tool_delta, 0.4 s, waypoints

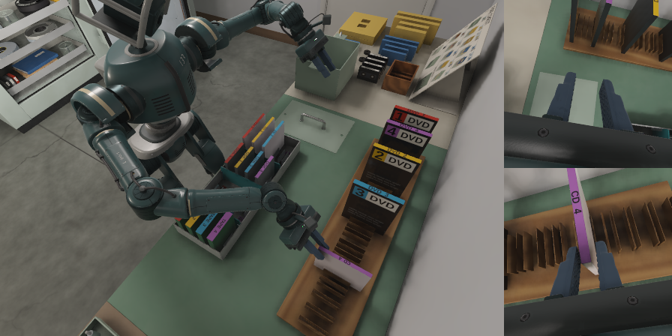R 131 768 301, 59 70 -39, -56 0 -83, 20. L 212 599 848, 58 70 -41, -57 0 -82, 30. Base. Camera 892, -6 79 61, 100 7 0

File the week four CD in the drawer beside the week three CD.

R500500517 L500500500 B500500500
